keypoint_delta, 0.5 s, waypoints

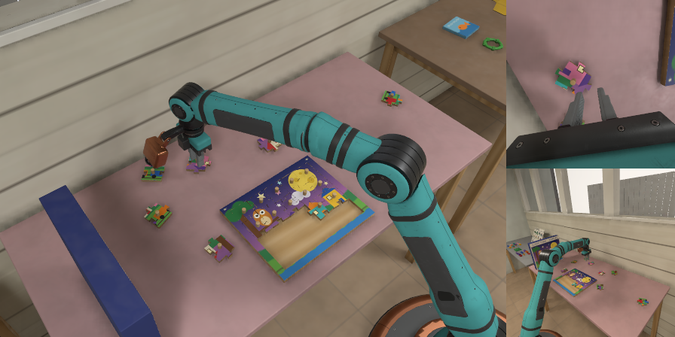R -165 1034 933, 1 100 0, 63 -1 -78, 26. Camera 1099, 0 76 66, 100 0 0

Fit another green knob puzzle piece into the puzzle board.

R465518514499500500499501500
